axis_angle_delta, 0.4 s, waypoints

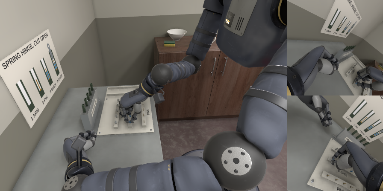R 470 41 27, 9 0 -100, 100 -3 9, 0, tips 15 38 124, 16 54 126, 7 44 73, -10 40 64, -21 39 58. L 592 139 67, -37 -86 -34, -92 40 0, 0, tips 14 -39 123, 22 -48 125, 4 -49 125, -12 -51 122, -28 -53 110. Base. Camera 436 547 499, -4 -81 -58, -100 7 -3

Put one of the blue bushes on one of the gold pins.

right position: -0.5 0.0 0.8; thumb: 0.0 0.2 -0.1; index: 0.1 -0.3 0.0; middle: 0.0 0.0 0.0; ring: 0.0 0.0 0.0; little: 0.0 0.0 0.0
left position: 0.0 0.0 0.0; thumb: 0.1 -0.3 0.0; index: 0.0 -0.2 0.0; middle: 0.0 0.0 -0.1; ring: 0.0 0.0 0.0; little: 0.0 0.0 0.0
base: 0.0 0.0 0.0
